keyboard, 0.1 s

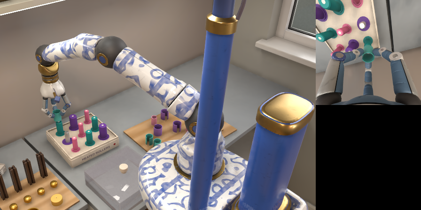R -381 821 1139, 0 100 1, -100 0 8, 25, tips 0 -21 146, 17 10 146, -18 10 146. Base. Camera 1750, 1 56 83, 100 -2 0

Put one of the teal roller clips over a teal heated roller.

> f13 s1 x15
